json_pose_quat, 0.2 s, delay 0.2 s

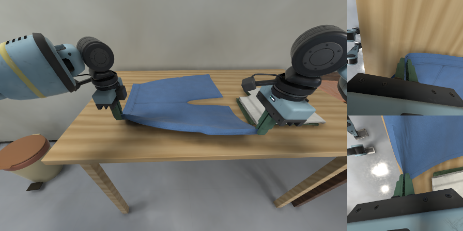R 507 -248 884, 6 1 -100, 100 0 6, 3. L 607 196 852, 5 0 -100, 100 0 5, 6. Base. Head 0 40. Camera 248 0 1152, 77 0 -64, 0 -100 0
{"right": {"position": [0.507, -0.248, 0.884], "rotation": [0.019, 0.706, 0.708, 0.024], "gripper": 0.003}, "left": {"position": [0.607, 0.196, 0.852], "rotation": [0.016, 0.708, 0.706, 0.017], "gripper": 0.006}, "base": [0.000, 0.000, 0.000], "head": [0.001, 0.698]}

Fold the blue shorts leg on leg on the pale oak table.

{"right": {"position": [0.503, -0.247, 0.889], "rotation": [0.018, 0.706, 0.708, 0.022], "gripper": 0.000}, "left": {"position": [0.602, 0.197, 0.854], "rotation": [0.016, 0.705, 0.709, 0.018], "gripper": 0.000}, "head": [0.000, 0.697]}
